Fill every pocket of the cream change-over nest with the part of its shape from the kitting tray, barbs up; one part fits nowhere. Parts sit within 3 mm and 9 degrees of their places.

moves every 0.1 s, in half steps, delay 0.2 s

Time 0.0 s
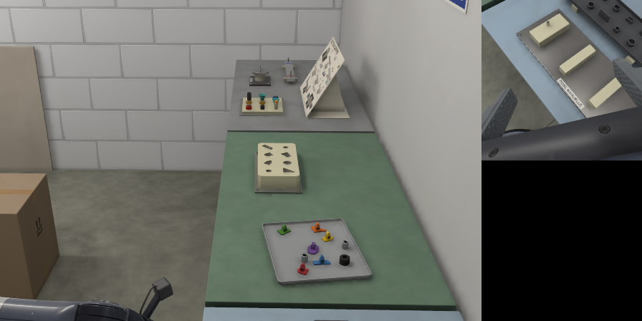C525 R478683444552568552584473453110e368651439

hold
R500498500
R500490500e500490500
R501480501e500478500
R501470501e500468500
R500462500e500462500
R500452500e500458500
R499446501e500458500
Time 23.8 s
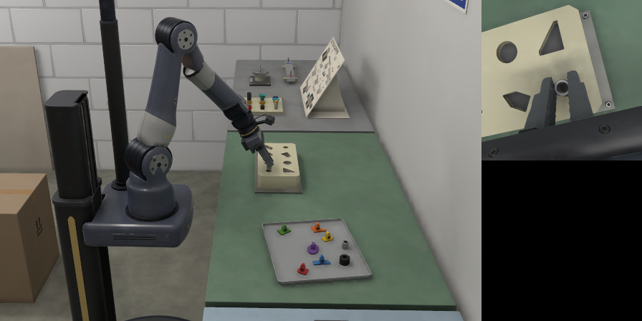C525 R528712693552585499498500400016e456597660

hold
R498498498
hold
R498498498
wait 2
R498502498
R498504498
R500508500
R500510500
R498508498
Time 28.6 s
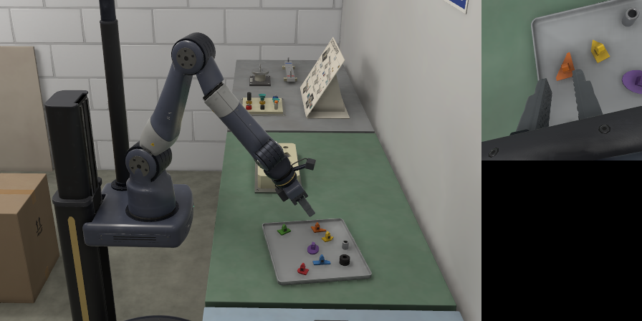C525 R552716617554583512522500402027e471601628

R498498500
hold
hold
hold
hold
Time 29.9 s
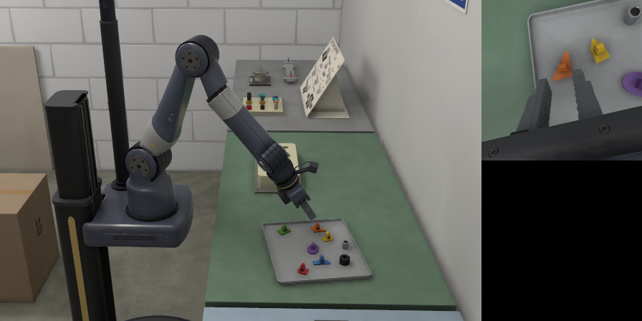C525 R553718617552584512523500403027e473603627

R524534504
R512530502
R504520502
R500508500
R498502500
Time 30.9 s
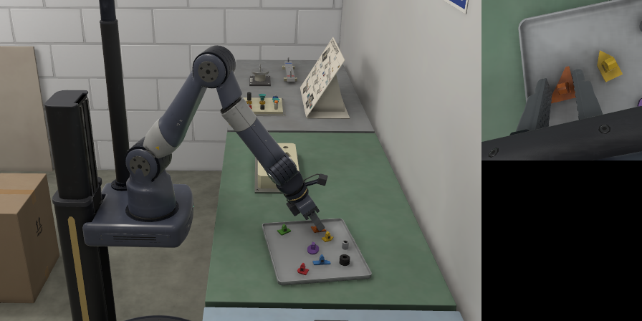C525 R560728618552584512523500403027e483609625

R500500500
hold
hold
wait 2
R498490500
R500476500500500498500
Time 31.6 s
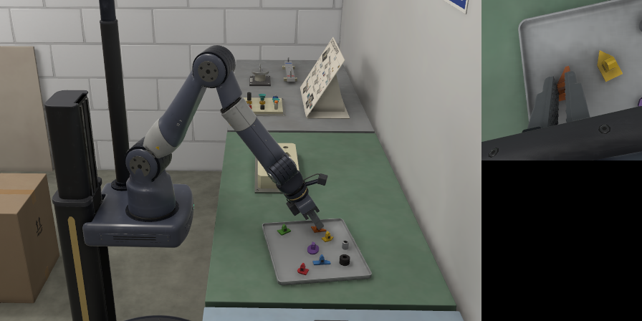C525 R560728618552585512522500403011e483609625

R500456506500504494500
R500438516500508488500
R497426534500512482500
R493422550502514478500
R487432570502512478500
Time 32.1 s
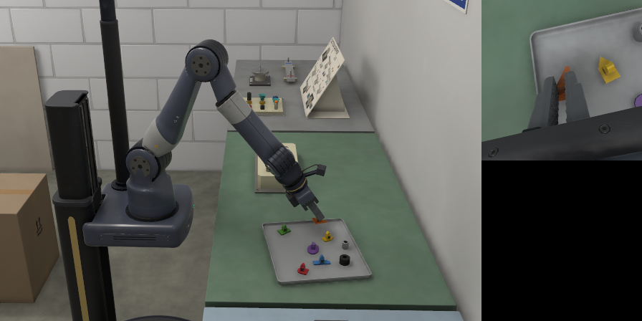C525 R560719620556582510519499402011e477604628

R483444584500510482500
R479456592500508488500
R478468594502506490500
R481480576502506496500
R485490558
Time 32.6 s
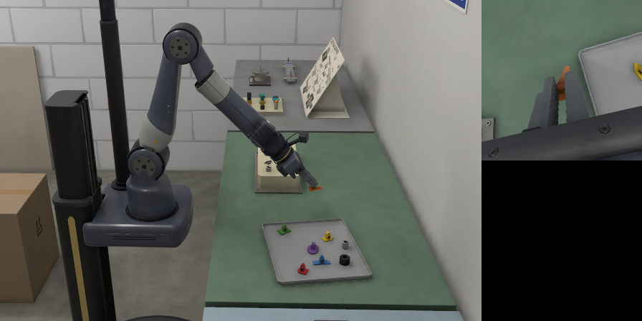C525 R557702640571571503508496400011e461596640

R487494548
R489494546502502502500
R485494564502504504500
R477498588502504508500
R472508600502504512500
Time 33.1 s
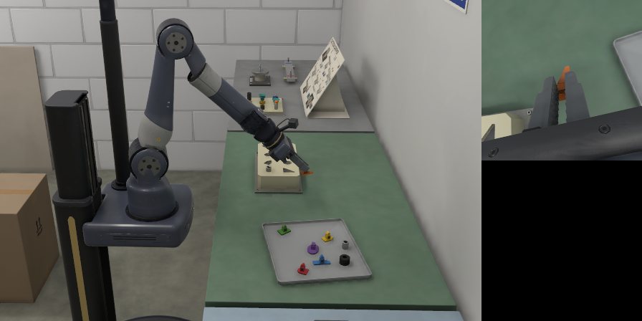C525 R553699657572569501504498400011e456595646

R472516602502504516500
R472528592502504520500
R471540578502506522500
R479546554502506520500
R487544532500504514500
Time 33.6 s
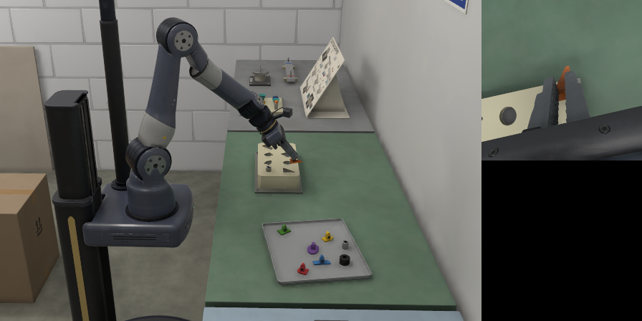C525 R546702684563578500500499400011e457596655

R492534512500502508500
R496522504
R500512498
hold
hold
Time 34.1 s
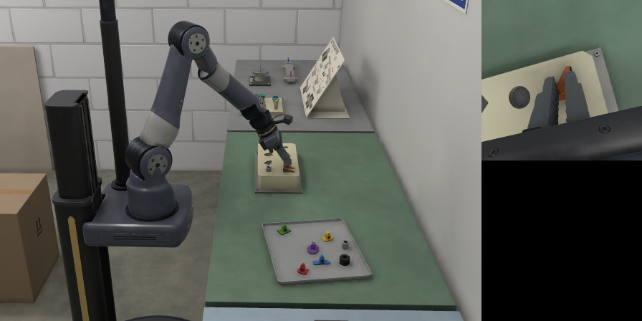C525 R543712693554584498497500400011e464600662

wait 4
R498500496
hold
hold
hold
R500502500500502500500
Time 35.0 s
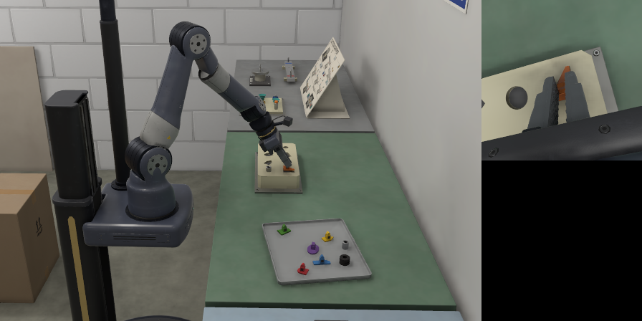C525 R543713692554584498497500400011e465601663

R500506500
R500506498
R498506498
R498506498
R500508498
R500508498
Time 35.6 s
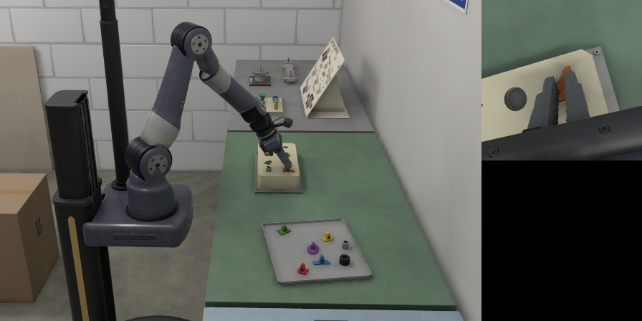C525 R543715693554584498496500400011e466601663

R498506498
R498504498
hold
hold
R498502498500500500513
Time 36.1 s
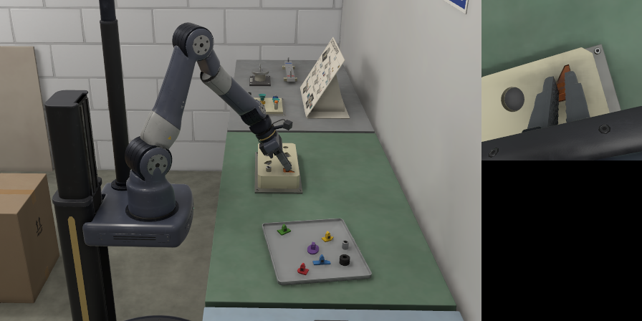C525 R543716693554584498496500400011e467602664

hold
R500502498
hold
hold
hold
R500488498
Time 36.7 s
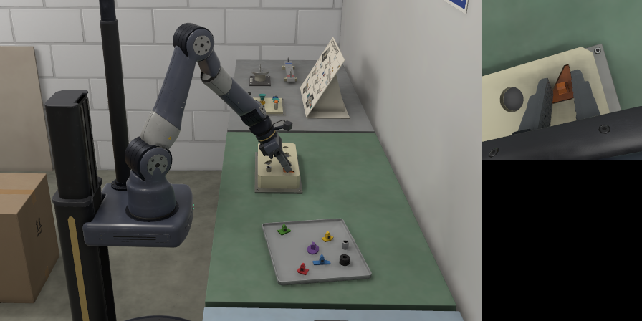C525 R543717693554584498496500400024e467602664

R500478494500500500503
R502466482500502498500
R507456468502506496500
R513452444504510496500
R515458424504514496503
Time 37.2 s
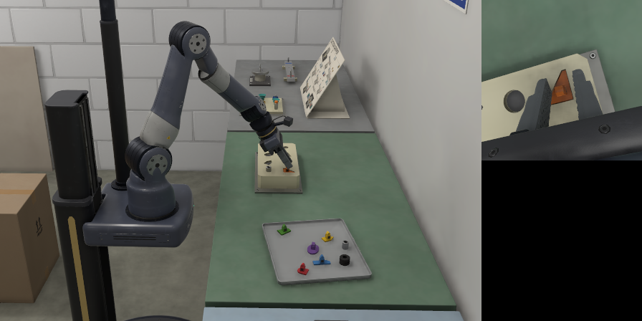C525 R544711690555584497495500400027e465600662

R518466408502516496500
R520476400500518498500
R520484396500520498500
R520488394500522498503
R520490394498522498500
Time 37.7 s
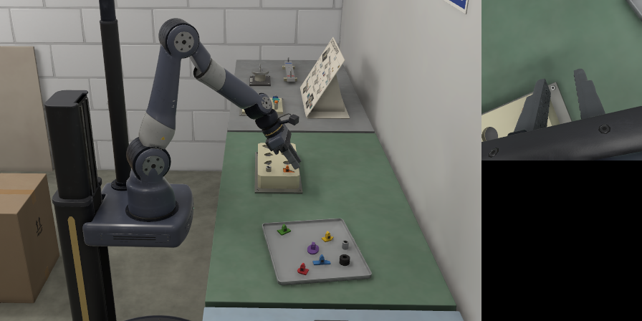C525 R549702667556582491480503402030e458596652

R522494394498520498500
R522498396498520498500
R520498394500522500504
R520500396498520500500
R522504394498520498500
